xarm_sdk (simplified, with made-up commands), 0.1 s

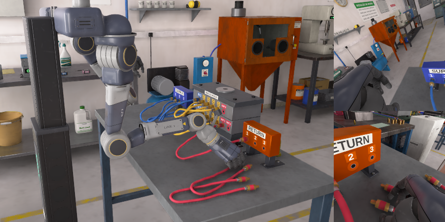R 507 -308 865, 46 18 -87, 35 -94 0, 19, tips 15 23 124, 15 71 125, 7 43 73, -10 40 66, -21 39 60. L 448 472 1087, 42 1 -91, -72 -61 -34, 19, tips 15 -23 124, 15 -71 126, 7 -44 74, -10 -41 66, -22 -39 59. Base. Camera -255 -1199 1445, 44 84 -31, 89 -46 0
right.set_servo_cartesian([507.0, -307.9, 864.7, -179.9, -29.6, 20.6])
right.set_gripper_position(165)
right.move_thumb(15.5, 23.3, 124.3)
right.move_index(14.9, 70.8, 124.9)
right.move_middle(6.6, 43.1, 73.5)
right.move_ring(-10.0, 40.1, 65.8)
right.move_little(-21.5, 38.7, 59.8)
left.set_servo_cartesian([447.8, 471.6, 1087.1, -159.6, -14.3, -54.9])
left.set_gripper_position(172)
left.move_thumb(14.8, -22.9, 124.3)
left.move_index(15.1, -70.8, 125.6)
left.move_middle(6.6, -43.9, 74.3)
left.move_ring(-10.0, -40.6, 66.3)
left.move_little(-21.5, -38.9, 59.4)
base.move(0.0, 0.0, 0.0)

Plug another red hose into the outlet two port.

right.set_servo_cartesian([507.1, -308.3, 863.2, -179.9, -29.6, 20.6])
right.set_gripper_position(0)
right.move_thumb(16.5, 41.3, 120.3)
right.move_index(16.9, 53.8, 120.9)
right.move_middle(6.6, 43.1, 70.5)
right.move_ring(-10.0, 40.2, 62.8)
right.move_little(-20.5, 38.7, 56.8)
left.set_servo_cartesian([448.0, 471.5, 1087.2, -159.6, -14.3, -54.9])
left.set_gripper_position(174)
left.move_thumb(14.7, -23.0, 124.3)
left.move_index(15.3, -70.8, 125.8)
left.move_middle(6.6, -44.0, 74.5)
left.move_ring(-10.0, -40.6, 66.5)
left.move_little(-21.6, -38.9, 59.7)
base.move(0.2, 0.0, 0.0)
